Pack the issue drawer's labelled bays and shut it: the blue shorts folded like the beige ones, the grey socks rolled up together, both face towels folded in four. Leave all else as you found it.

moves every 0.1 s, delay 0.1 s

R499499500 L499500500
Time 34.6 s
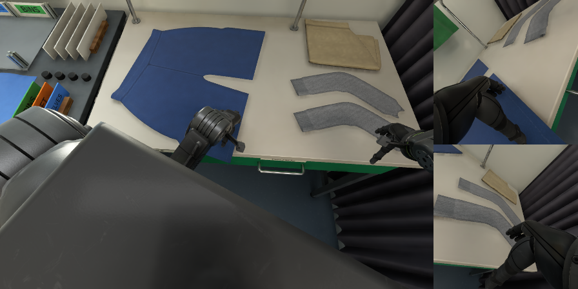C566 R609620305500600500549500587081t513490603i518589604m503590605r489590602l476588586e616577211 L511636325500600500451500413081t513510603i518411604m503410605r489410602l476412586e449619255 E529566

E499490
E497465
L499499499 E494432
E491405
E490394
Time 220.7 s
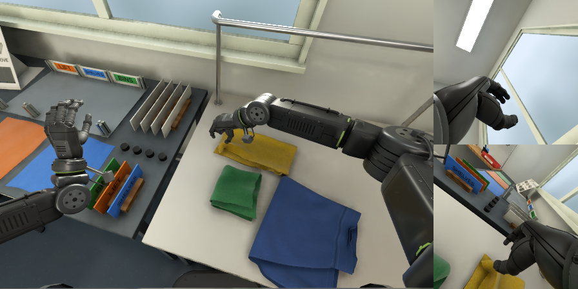C553 R503627354490599504409490540021t512516604i512563606m505536562r491534555l481534549e586572299 L419579337501497600500600503032t513483604i518438606m504438606r490438602l477436592e374570244 E500553

R505499499500501500500
hold
hold
hold
hold
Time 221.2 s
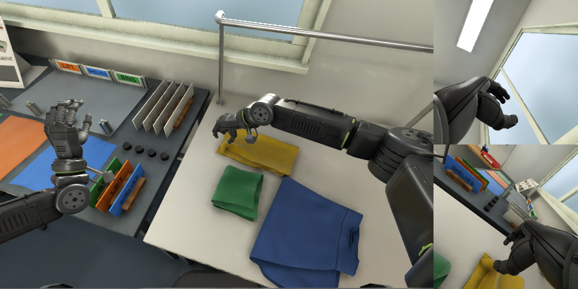C553 R505627354491599504409490541021t512516604i512563606m505536562r491534555l481534549e587572298 L419579337501497600500600503032t513483604i518438606m504438606r490438602l477436592e374570244 E500553

Ri500501500m500500501
Rt500494501i501508501m500501509r500500503l501499501
Rt500485501i502515501m499508527r500501521l502497511
Rt500478500i503521499m498532539r498522543l500507532
Rt500480498i504515498m499550531r497550542l496534539
Ri503511497m499544514r498550524l493556523
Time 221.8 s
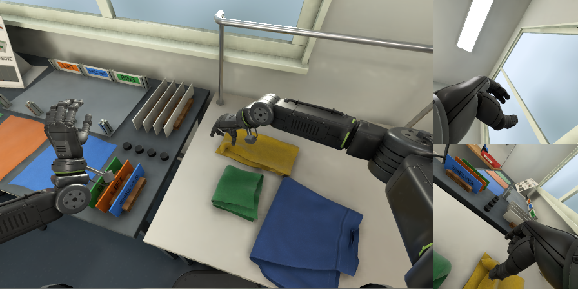C553 R505627354491599504409490541058t512497605i515582606m504554599r490543590l483533573e587572298 L419579337501497600500600503032t513483604i518438606m504438606r490438602l477436592e374570244 E500553

Rm500523502r500534504l493547504
Ri501503499m500509499r501515498l498522495
Rm500503500l500507496
R501500502t500505501i500490501m500494500r500496499l501494503
R502501508500500499500t500511501i500484501m500488500r500488500l501490505
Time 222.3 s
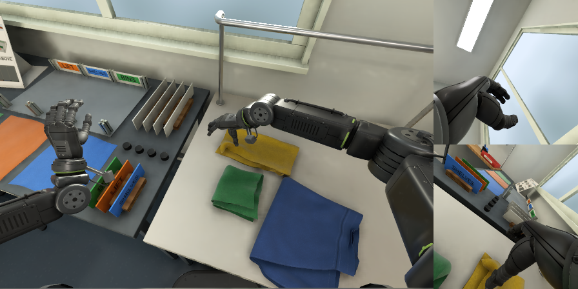C553 R505627354491599504409490541081t512490603i518589604m503589605r490590603l476586587e587572298 L419579337501497600500600503032t513483604i518438606m504438606r490438602l477436592e374570244 E500553

R503503513500499499500t500514501i500485501m500488500l500489504
R503504516500499498500t500512500i500487500m500488500r500489500l500489502
R503505516499499498500t500511500i500489500m500488500r500489500l500494500
R503505515t500511500i500495500m500488500r500489500l500495500
R503505514499499498500t500505500i500496500m500495500r500495500l500496500
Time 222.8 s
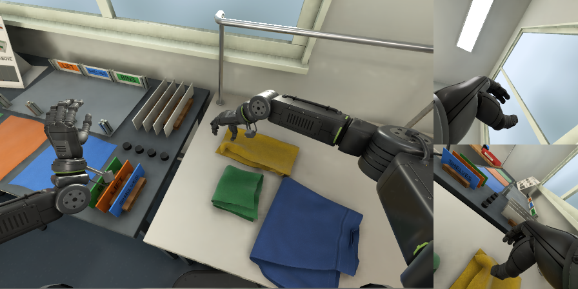C553 R506629360493600503409492540047t512508605i517566605m503569605r490571603l477570592e584573300 L419579337501497600500600503032t513483604i518438606m504438606r490438602l477436592e374570244 E500553

R503505513t500504500m500496500r500495500
R503506512499499497500t500499500i500499500m500499500
R503506511t501507499i500496499m500497499
R504507509499500497500t500502500i501500500m500499500
R504507508499500497500t500506499i500497500m500498500
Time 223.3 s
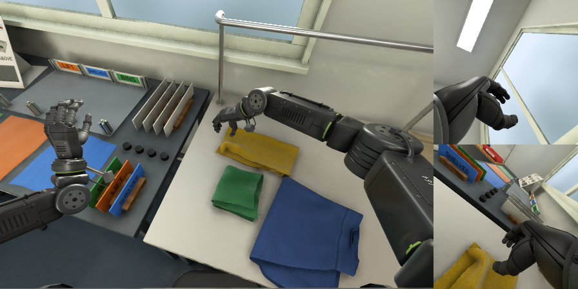C553 R507631366496600501408496539035t513515604i517562605m503563605r490564603l477566592e578574302 L419579337501497600500600503032t513483604i518438606m504438606r490438602l477436592e374570244 E500553

R504508508499500497500t500499500i500502500m500501500
R503508507499499497500i500501500
R503509507499499496500m500501500
R503510506499499496500
R503511506499500496500
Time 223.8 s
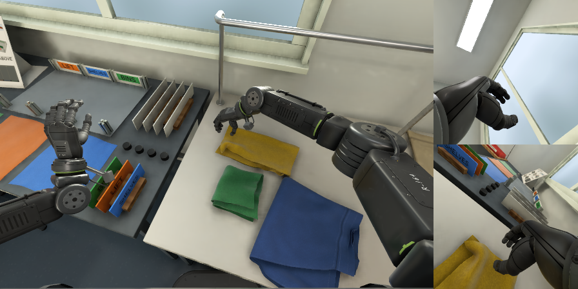C553 R508635369500600499408501538035t513516604i518563605m503564605r490564603l477566592e572574303 L419579337501497600500600503032t513483604i518438606m504438606r490438602l477436592e374570244 E500553

R503511505499500496500
R503511505499500496500
R502512503499499495500
R502510502
hold
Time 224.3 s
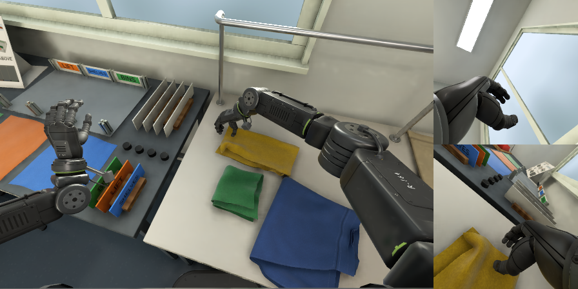C553 R509640371506600497408507537036t513515604i518563605m503564605r490564603l477566592e566575304 L419579337501497600500600503032t513483604i518438606m504438606r490438602l477436592e374570244 E500553

R501502500500500499500
R501500499
hold
hold
R502503498
R504507497
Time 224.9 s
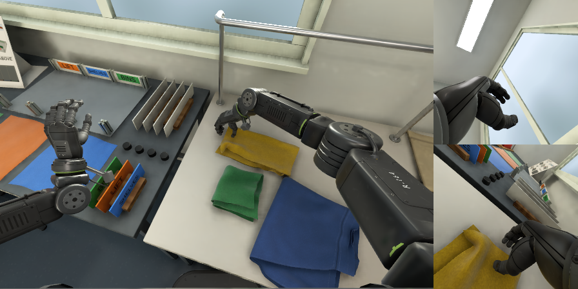C553 R510642372508600497408509537036t513515604i518563605m503564605r490564603l477566592e564576305 L419579337501497600500600503032t513483604i518438606m504438606r490438602l477436592e375570244 E500553

R504510496
R505510495
R503507496
R502504497
hold
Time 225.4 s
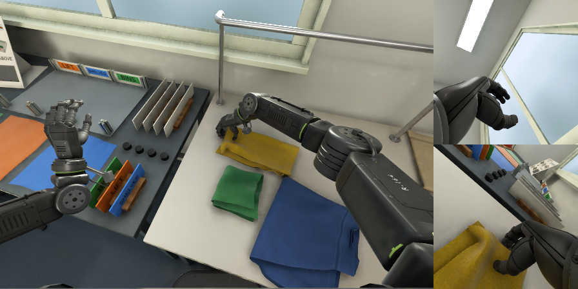C553 R511645371508600497408509537035t513516604i518563605m503564605r490564603l477566592e564578304 L419579337501497600500600503032t513483604i518438606m504438606r490438602l477436592e375570244 E500553

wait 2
R502500498t500504500i500496500m500495500r500494500l500495500
R504500498500500499500
R504500497499500499500i500496500m500495500r500494500l500495500
R504500497499500498500t501504500i500496500m500495500r500494500l500495500
R504500497499500498500i500496500m500495500r500494500l500495500
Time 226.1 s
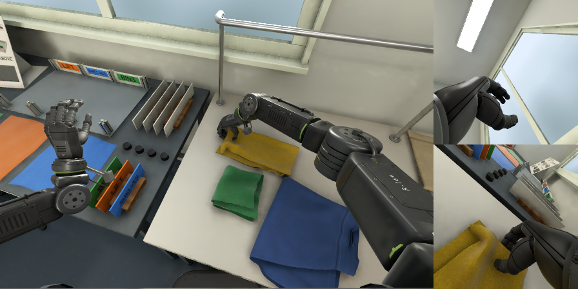C553 R511645371509600496408510537028t512519604i518559605m503559605r490558603l477561592e564578304 L419579337501497600500600503032t513483604i518438606m504438606r490438602l477436592e375570244 E500553

R504500498499500497500t501503500i500496500m500495500r500494499l500495500
R504500498499500497500t500503500i500496500m500495500r500494499l500495500
R504500497499500497500i500496501m500495500r500494500l500495500
R504500497498500496500t500503500i500496500m500494499l500494500
R504500497498500495500t500504501i500494500m500494500r500495500l501494500
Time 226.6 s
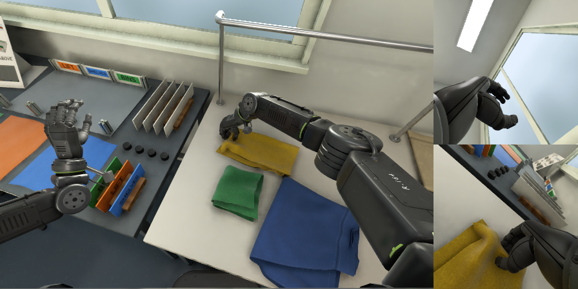C553 R513646370513599495408514537018t512522604i518554606m503552606r489549602l476553592e564577304 L419579337501497600500600503032t513483604i518438606m504438606r490438602l477436592e375570244 E500553

R504501498498500494500i500493500m500495500r500494500l501494500
R504501498498500494500t500505500i500493500m500495500r500494500l500494500
R504501498497500493500t500507499i500492499m500494499r500494500l500494500
R504502498497500493500t501508499i500491498m500494499r500495499l500494500
R503501498i500491498m500494499
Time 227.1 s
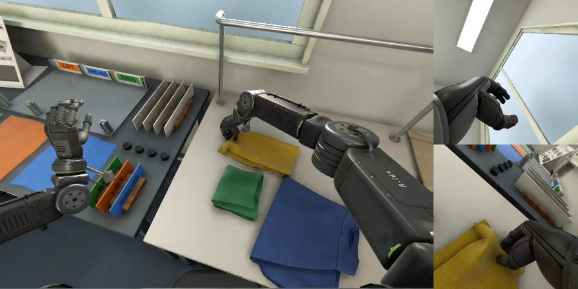C553 R514645370521597492410522537008t512526605i518548606m503545606r489542603l476544592e562575305 L419579337501497600500600503032t513483604i518438606m504438606r490438602l477436592e375570244 E500553

R503501498499500497500t501502499i499494498m500494499
Rt502516496i498491497m500496498
Rt504529489i498485494m501492496
Rt506538482i498481491m501491494
Rm501490494
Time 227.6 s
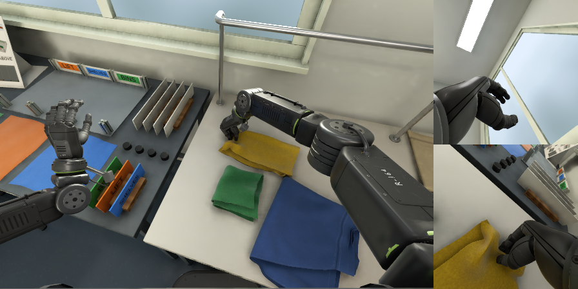C553 R515646369525596490411527536003t511526605i516543605m503542606r489539602l477540592e560574306 L419579337501497600500600503032t513483604i518438606m504438606r490438602l477436592e375570244 E500553

hold
hold
hold
hold
hold
R502491498500500501500e506493502
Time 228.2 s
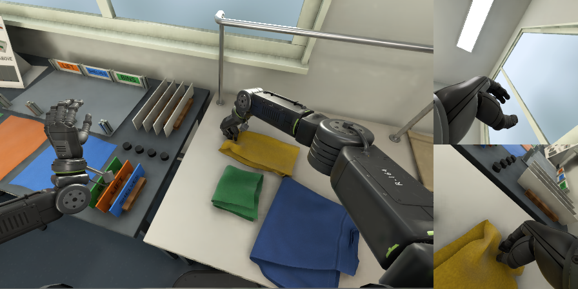C553 R515646369526596490411528536002t512527605i518542606m507542606r489539602l477540592e560574306 L419579337501497600500600503032t513483604i518438606m504438606r490438602l477436592e375570244 E500553

R504482497
R507475496501500503500
R510472495502500504500
R513472494503500507500
R515472493503500509500
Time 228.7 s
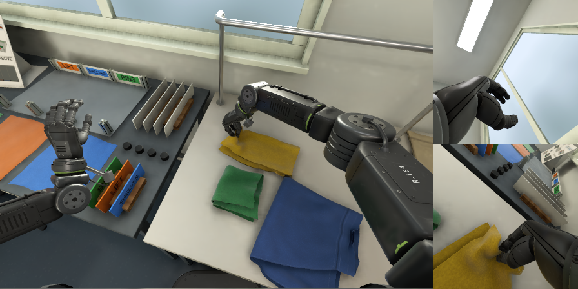C553 R517638368523597491410524536002t512528605i518542606m507543606r489539602l477540592e567571306 L419579337501497600500600503032t513483604i518438606m504438606r490438602l477436592e375570244 E500553

R518474492504500512500
R520476491505500514500
R522479490505500515500
R523481490505500515500
R524485489506500515500
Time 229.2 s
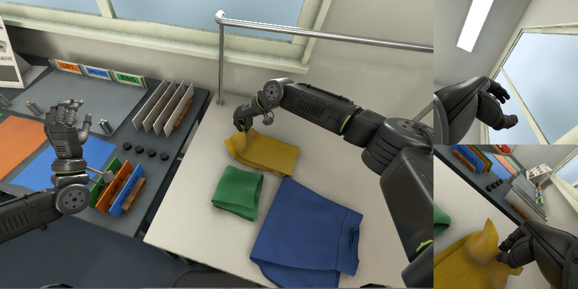C553 R524628365505600498407506537002t512528605i518543606m507543606r489540602l477540592e584569301 L419579337501497600500600503032t513483604i518438606m504438606r490438602l477436592e374570244 E500553

R525487489506500515500
R525490489506501516500
R526491489506501516500e530508473
R527493488506501517500
R527495488506501516500
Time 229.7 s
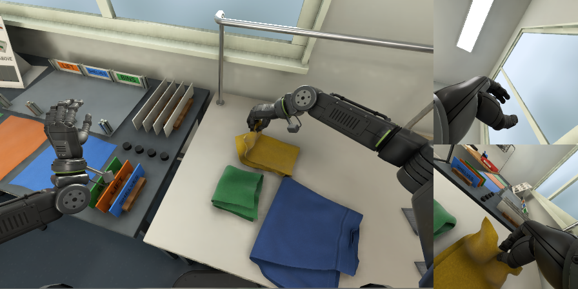C553 R533623362484598507409482538002t513529605i518543606m508544607r489540603l477540592e599572290 L419579337501497600500600503032t513483604i518438606m504438606r490438602l477436592e374570244 E500553

R520498491504501511500
R511499495
hold
R501499499500500501500
hold
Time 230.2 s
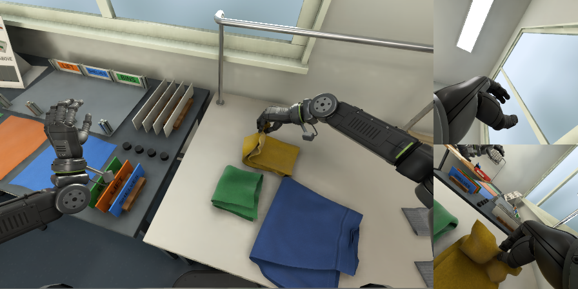C553 R538622359472595512412470537002t513530604i518544606m508544607r489540603l477540592e605575283 L419579337501497600500600503032t513483604i518438606m504438606r490438602l477436592e374570244 E500553

hold
R500500499
hold
hold
hold
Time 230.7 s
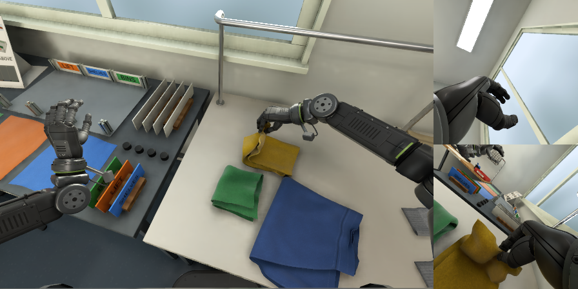C553 R538622359472595512413469538002t513530604i518544606m508544607r489540603l477540592e605575283 L419579337501497600500600503032t513483604i518438606m504438606r490438602l477436592e374570244 E500553

hold
hold
hold
hold
R510502495503500506500
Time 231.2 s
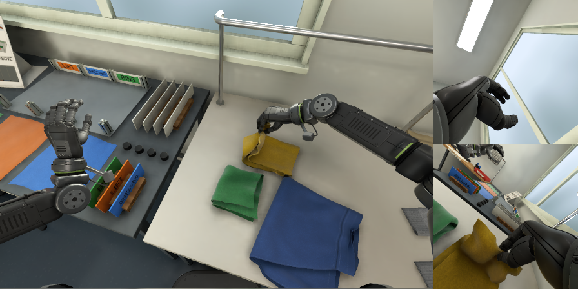C553 R538622359472595512413469538002t513530604i518544606m508544607r489540603l477540592e605575283 L419579337501497600500600503032t513483604i518438606m504438606r490438602l477436592e374570244 E500553

R519504491505500511500
R526507488506500514500
R528509488506501515500
R527511488506501514500
R526513489506502513500
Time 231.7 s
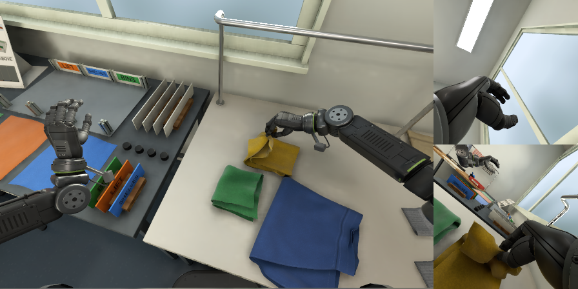C553 R546624356457589518419454535002t513530604i518544606m508545607r489540603l477540592e608580275 L419579337501497600500600503032t513483604i518438606m504438606r490438602l477436592e374570244 E500553

R525514489506502512500
R523516490505502511500
R521517490505502510500
R520520491504502508500
R519522491504502507500e489521489
